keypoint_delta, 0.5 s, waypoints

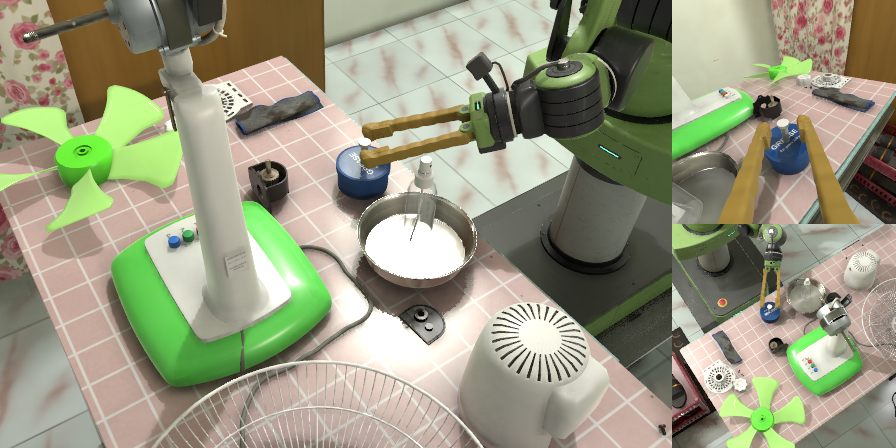R 50 571 700, -93 35 9, 9 -4 100, 38. Camera 643, 0 72 69, 100 0 0

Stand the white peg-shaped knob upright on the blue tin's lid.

R516473506509515484504517493
